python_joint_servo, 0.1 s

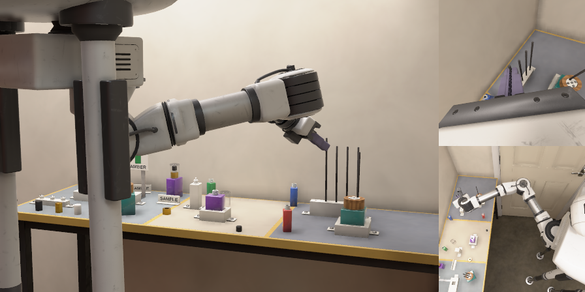R joints 39 102 -95 94 -133 75 87, 944 1 195, 75 -31 -58, -39 -92 0, 3. Torso joints 642. Base. Camera -406 -859 422, 73 67 -14, 68 -74 0
arm.servo_j([0.689, 1.788, -1.666, 1.640, -2.313, 1.307, 1.519])
arm.gripper.move(0.003)
torso.move(0.642)
base.move(0.000, 0.000, 0.000)

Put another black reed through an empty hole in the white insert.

arm.servo_j([0.731, 1.848, -1.623, 1.665, -2.244, 1.305, 1.477])
arm.gripper.move(0.000)
